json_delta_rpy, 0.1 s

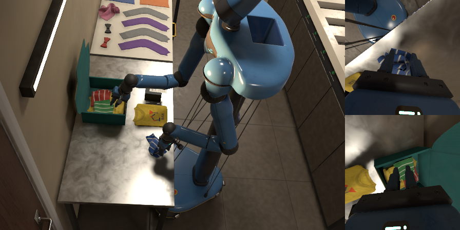R 534 -50 201, 41 0 -91, 91 0 41, 19. L 222 159 63, 1 0 -100, 69 73 0, 43. Base. Camera 388 1124 1653, -11 -61 -79, -99 0 13

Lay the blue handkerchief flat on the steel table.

{"left": {"position": {"x": -0.3, "y": 0.0, "z": -1.8}, "rotation": {"roll": 0.0, "pitch": 0.0, "yaw": -1.0}}}
